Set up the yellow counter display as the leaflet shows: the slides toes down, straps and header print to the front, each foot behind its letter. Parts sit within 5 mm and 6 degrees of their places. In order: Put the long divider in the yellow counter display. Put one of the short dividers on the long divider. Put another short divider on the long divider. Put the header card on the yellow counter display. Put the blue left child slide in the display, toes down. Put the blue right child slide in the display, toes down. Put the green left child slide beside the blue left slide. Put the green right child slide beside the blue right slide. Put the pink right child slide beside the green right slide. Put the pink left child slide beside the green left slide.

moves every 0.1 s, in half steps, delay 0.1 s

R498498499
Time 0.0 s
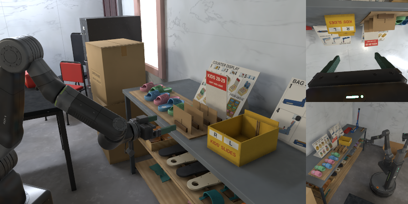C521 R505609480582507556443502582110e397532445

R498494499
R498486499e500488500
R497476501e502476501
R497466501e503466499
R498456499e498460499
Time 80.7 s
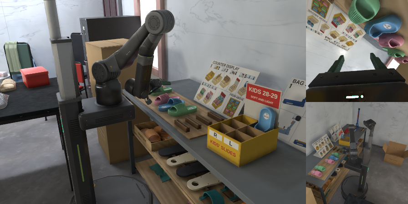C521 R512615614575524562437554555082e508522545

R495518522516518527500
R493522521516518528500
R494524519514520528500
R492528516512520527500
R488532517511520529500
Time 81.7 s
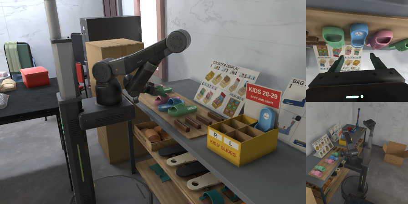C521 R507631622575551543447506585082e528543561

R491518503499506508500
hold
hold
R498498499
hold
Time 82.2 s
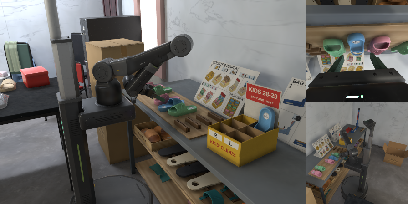C521 R505636623572557538453502588082e531548567

hold
hold
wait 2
R510514508499502502500
R523532514
R529542520501502504500
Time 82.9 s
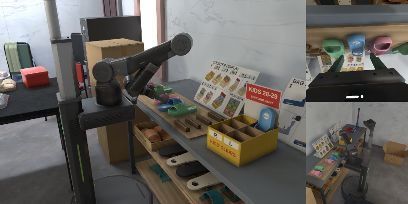C521 R507638624572558538453501588082e532547570

R530544518
R525544515499502502500
R518542510499502502500
R510536508
R506528506
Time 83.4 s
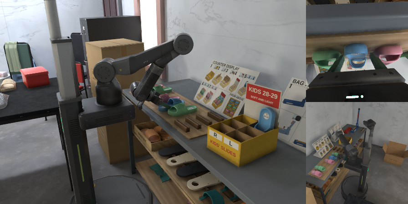C521 R514651628571560537455500589082e536551586

R503516503
hold
hold
R498498499500500500460
R498500499500500500460
R497500501500500500460
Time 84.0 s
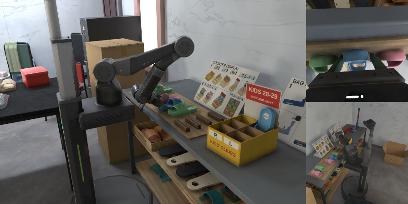C521 R515653628571560537455500589082e536553587

R497498501
R498498499500500500466
hold
hold
hold
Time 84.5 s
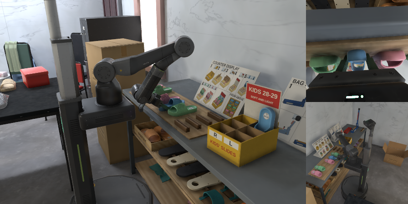C521 R515653628571560537455500589047e536552587

hold
hold
hold
hold
R497498501500500500495
hold
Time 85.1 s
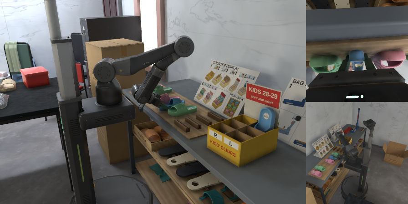C521 R515653628571560537455500589041e536552587

hold
hold
R498476499
R500450500
R503434505499496496500
R508428509501490490500
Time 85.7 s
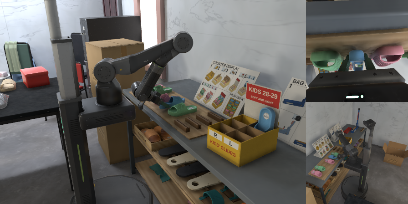C521 R515646628571560537454500589041e531539587

R515430513502482482500
R518436515502476475500
R516442516500472475500
R513448513500472475500
R509454509498474474500
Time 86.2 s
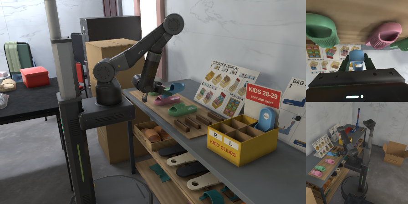C521 R520629632572546552438510578041e520520582

R508458507496474473500
R506460506494474473500
R503464503494474475500
R500468500492474474500
R501470498492474474500
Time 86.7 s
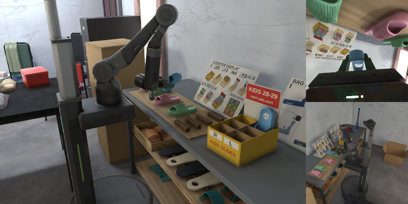C521 R522618633567532568425531559041e512511577

R499474496492474474500
R498476493490476473500
R497478491487476475500
R497482489487476477500
R498484487487476475500
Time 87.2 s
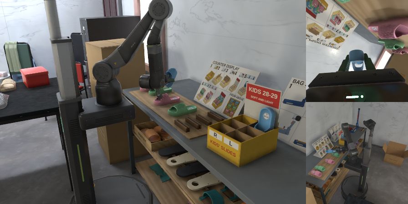C521 R521611631555524580424554536041e505504574

R499486485487476475500
R499490483485476476500
R500492481483478475500
R501492477483478475500
R502494475482478477500
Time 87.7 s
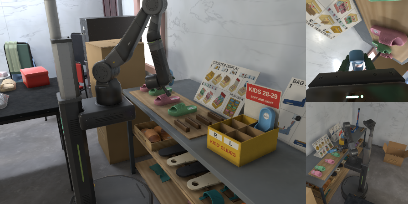C521 R522609627543524587433573513041e500500573

R504498474482478477500
R508498471482478477500
R511500468482478479500
R513500466480478478500
R516500463480478478500
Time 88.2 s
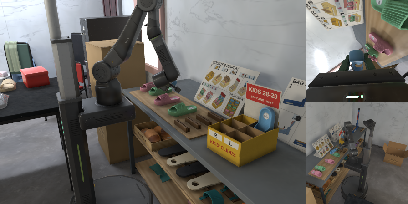C521 R524608617529533590453587483041e494495573

R517502461480478478500
R520502458478478478500
R523502455478480478500
R525500451477480480500
R528500448477480482500
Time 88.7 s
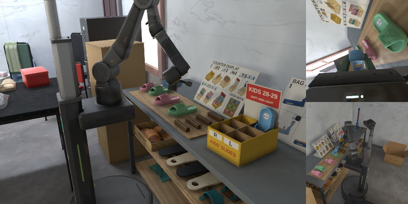C521 R530609605518546587477588458041e491493573

R531500445475480481500
R534500442475480479500
R535498440475480481500
R536496436474480483500
R539492435472482482500
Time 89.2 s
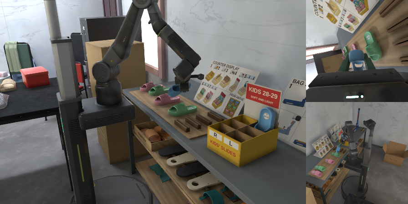C521 R540609588512563576503577436041e490493572

R540490431472482482500
R541486427472482482500
R544486424472484484500
R545482422472484484500
R544478420470484484500
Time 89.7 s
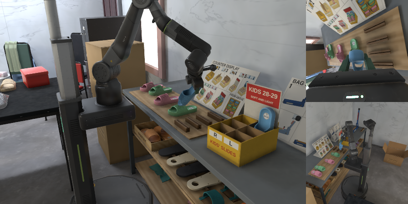C521 R552606568511580559527555421041e490493571

R544474418469484485500
R544470418468484487500
R545466416468486487500
R546462414468486487500
R543460415468486487500
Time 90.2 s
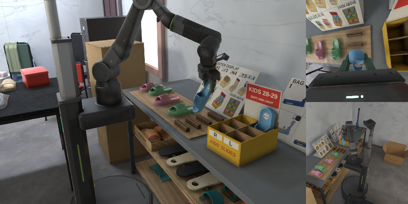C521 R564599547514591538543529415041e491494569

R539460420468488489500
R532468435473492491500
R523480455483496494500
R512490477491498497500
hold
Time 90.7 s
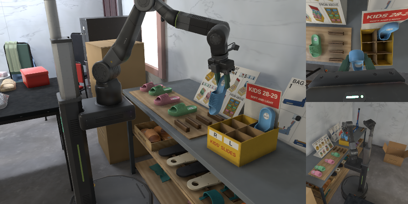C521 R574590526520597516553503416041e493496567

hold
hold
hold
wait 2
R515498499504500493500
R537498496509500484500
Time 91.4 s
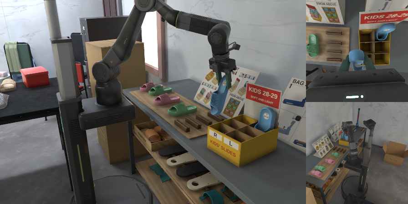C521 R574590526520597515554502416041e493496567

R553498492512500477500
R564496492516500472500
R573496497516500472500
R575500502515500473500
R571510513511500480500
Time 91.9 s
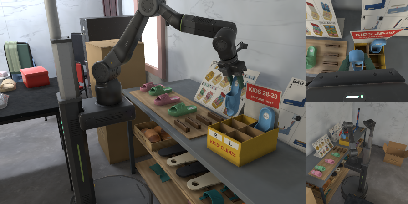C521 R590590524539588526554501416041e498503561

R561520520506500487500
R538536519
R514548509
R501554503
R497554501
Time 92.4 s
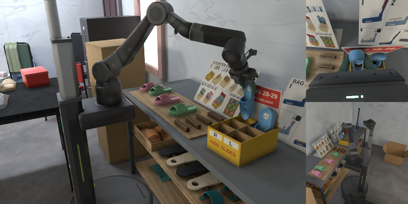C521 R604600527548582531554500416041e507512559

R497556501
R502554501
R502552501
R501546503502500501500
R502542501
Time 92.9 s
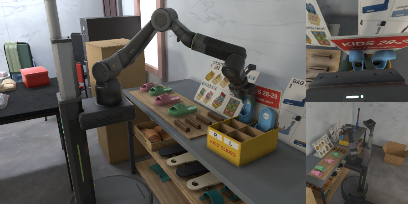C521 R605614527548582531554500416041e511518557

R503534499502500501500
R500526500504500501500
R500516500
R498508499
hold
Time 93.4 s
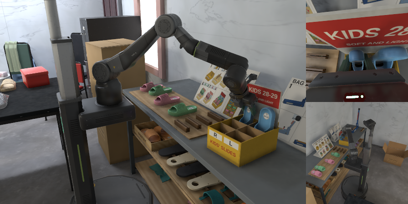C521 R606623527547582534554503416041e514524554

hold
hold
R497502501497500501535
hold
hold
R497502501500500500500
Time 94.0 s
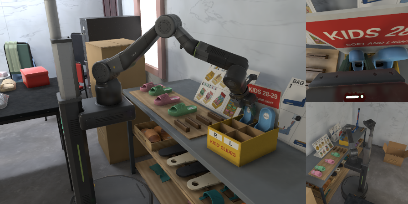C521 R606623527547582533554503416045e514524554

hold
hold
hold
hold
hold
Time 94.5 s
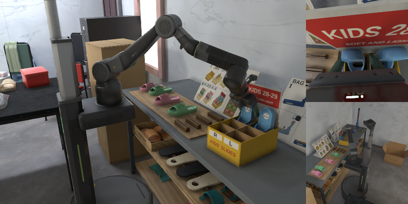C521 R606624527547582533554503416076e514524554

hold
R496494499
R491478497
R484458497
R481440494
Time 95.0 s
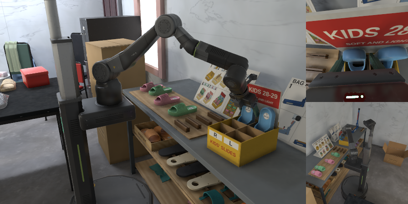C521 R605621527547582533554503416076e512521555

R479428493
R475420504501500504500
R470422526503500509500
R463450559503498518500
R456486589504498525500
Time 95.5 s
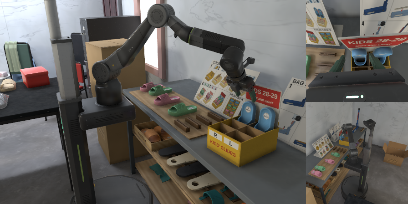C521 R598601530543584534554507416076e505509561

R453514598504498527500
R451528595501498528500
R448536592501498528500
R446538592499498527500
R443542589497498528500
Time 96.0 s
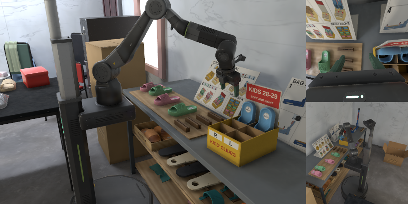C521 R587606553522591536552521417076e504504571

R442542586494498530503
R440540585492498529500
R441538583492498529504
R441540583488496530500
R443540582485496533505
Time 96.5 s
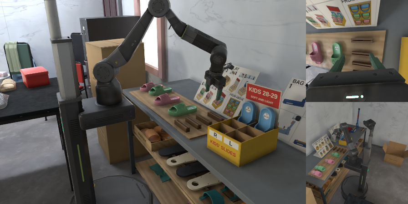C521 R570619579493595530545530416080e507504588

R449538578481496532500
R457536572478496528500
R466532569476496528500
R473530567475496525500
R478526565472496522500
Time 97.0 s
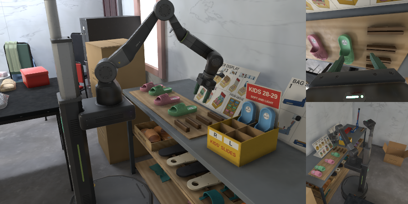C521 R559629598467594512541526412081e512509602

R482524561468496519500
R487524557467496516500
R489524553470496513500
R489522540476496509500
R491520527484498505500
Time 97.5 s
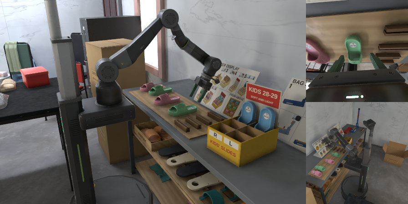C521 R555637616450585482541505409081e518522624

R494512513491500501500
hold
hold
hold
hold
